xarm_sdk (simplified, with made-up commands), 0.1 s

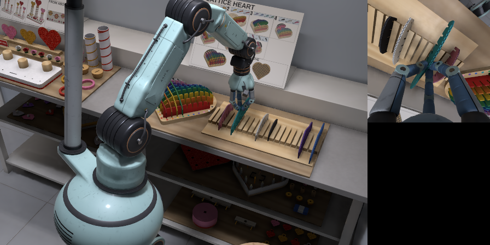R 502 56 887, 2 -6 -100, -43 90 -6, 1, tips 0 -10 147, 5 5 146, -6 5 146. Base. Camera -546 -914 1906, 49 62 -61, 78 -62 0
arm.set_servo_cartesian([502.4, 56.1, 886.8, -176.4, -0.4, -154.4])
arm.set_gripper_position(5)
arm.move_thumb(0.0, -10.4, 146.8)
arm.move_index(5.4, 4.7, 146.1)
arm.move_middle(-6.2, 4.8, 145.5)
base.move(0.0, 0.0, 0.0)

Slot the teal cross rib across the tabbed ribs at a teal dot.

arm.set_servo_cartesian([500.7, 61.5, 929.0, -176.5, -0.5, -153.9])
arm.set_gripper_position(0)
arm.move_thumb(0.0, 1.1, 141.1)
arm.move_index(-6.2, -4.1, 137.9)
arm.move_middle(4.9, -2.7, 138.1)
base.move(-0.1, 0.0, 0.0)
